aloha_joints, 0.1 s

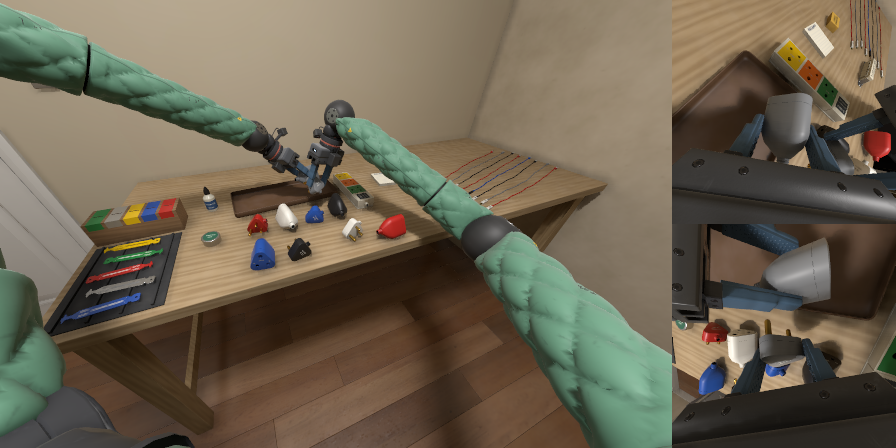R joints 77 1 -59 77 -96 101 12, 789 254 101, -17 32 -93, 84 -45 -30, 50. L joints -39 136 21 103 -14 24 -33, 851 323 93, 43 -55 -71, -50 -81 32, 56. Torso joints 455. Camera 148 26 429, 78 20 -59, 25 -97 0
[-0.685, 2.366, 0.367, 1.792, -0.244, 0.412, -0.569, 0.51, 1.344, 0.023, -1.032, 1.342, -1.669, 1.763, 0.212, 0.46, 0.455]

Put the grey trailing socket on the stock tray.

[-0.688, 2.385, 0.350, 1.792, -0.230, 0.387, -0.535, 0.41, 1.347, 0.022, -1.073, 1.309, -1.630, 1.757, 0.241, 0.37, 0.456]
